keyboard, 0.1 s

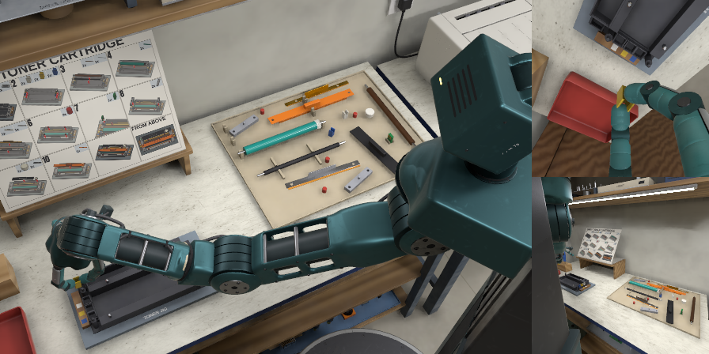R -349 1081 547, -17 98 -9, 48 1 -87, 84, tips 0 -122 127, 12 7 152, -12 7 153. Base. Camera 1252, 2 80 60, 100 -3 0

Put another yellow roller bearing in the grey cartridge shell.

> f9 x15
